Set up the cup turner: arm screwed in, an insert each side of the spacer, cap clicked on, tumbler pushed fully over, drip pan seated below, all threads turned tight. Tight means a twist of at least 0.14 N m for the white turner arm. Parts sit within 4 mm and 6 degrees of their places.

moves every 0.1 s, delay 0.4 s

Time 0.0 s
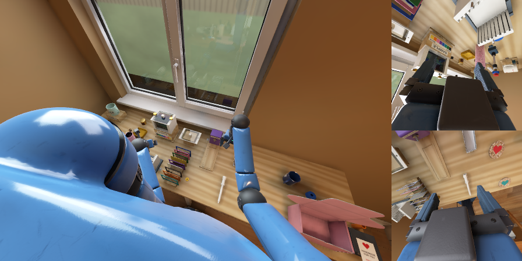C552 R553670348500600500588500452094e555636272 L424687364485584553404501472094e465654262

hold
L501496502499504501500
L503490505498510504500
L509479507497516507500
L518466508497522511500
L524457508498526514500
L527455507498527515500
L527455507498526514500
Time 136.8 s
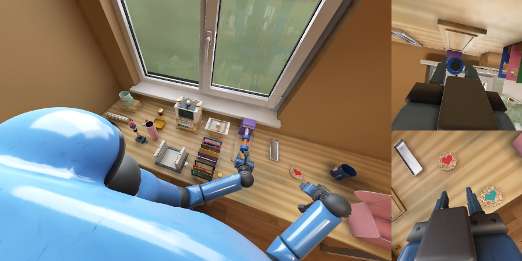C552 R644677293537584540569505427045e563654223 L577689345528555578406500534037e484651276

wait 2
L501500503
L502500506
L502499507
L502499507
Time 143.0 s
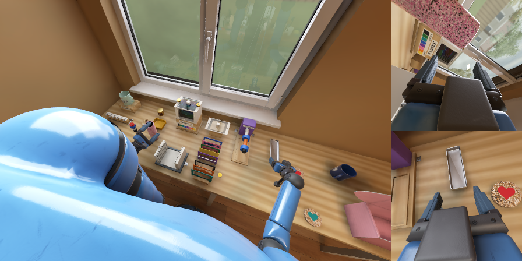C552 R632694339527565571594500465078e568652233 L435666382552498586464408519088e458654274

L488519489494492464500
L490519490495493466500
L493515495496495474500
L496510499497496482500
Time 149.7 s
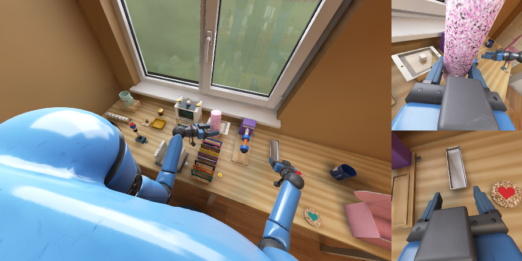C552 R632694339527565571594500465078e568652233 L534659375593524529534480408059e464653282

L523513468525525513500
L518516462526524511500
L514518458528524510500
L510520459528524510500
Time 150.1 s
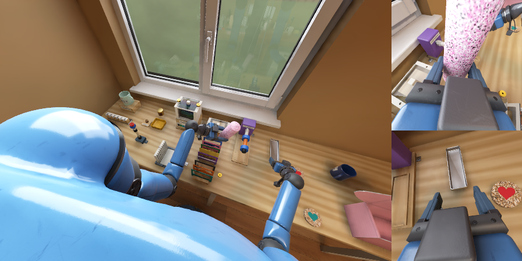C552 R632694338527565571594500465078e568652233 L552664366589545504491526404059e470651290

L509521463528524510500
L510521471528524510500
L513520479527524510500
L519519488525525510500
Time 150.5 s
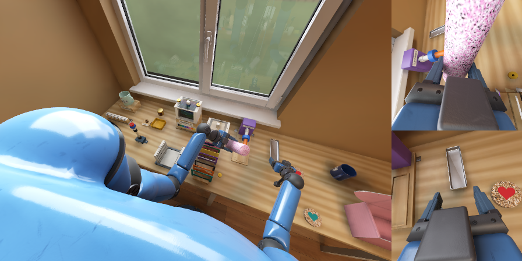C552 R632694338527565571594500465078e568652233 L560672350578562494451556433059e472652287

L523517495524525511500
L521513503519520509500
L518508508513514506500
L512503510507508503500
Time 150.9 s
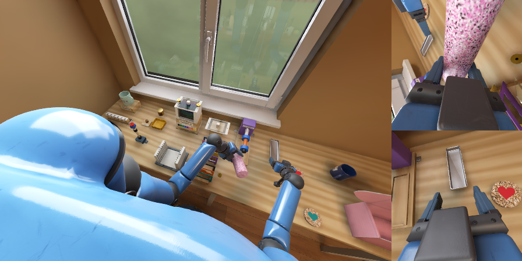C552 R632694339527565571594500465078e568652233 L565681337565576497425564484059e473653282

L506500511
L503499510
L502499507
hold
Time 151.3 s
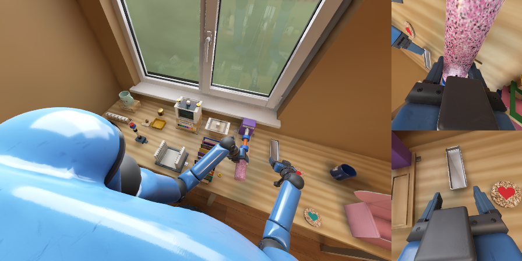C552 R632694339527565571594500465078e568652233 L575688337554584503419551527059e481650286

L500499501
hold
hold
hold
